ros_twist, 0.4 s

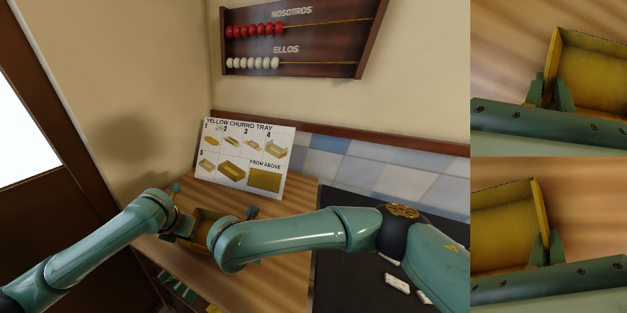R 485 11 777, 44 -10 -89, -20 -98 1, 6. L 521 188 793, 43 -8 -90, -19 -98 0, 19. Base. Camera 225 8 1244, 86 8 -51, 10 -100 0

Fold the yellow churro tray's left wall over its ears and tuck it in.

right_twist: {linear: {x: 0.000, y: 0.000, z: 0.000}, angular: {x: 0.00, y: 0.00, z: 0.00}}
right_gripper: {position: 0.005}
left_twist: {linear: {x: 0.002, y: 0.008, z: 0.001}, angular: {x: 0.00, y: 0.00, z: 0.00}}
left_gripper: {position: 0.011}
cmd_vel: {linear: {x: 0.000, y: 0.000}, angular: {z: 0.000}}
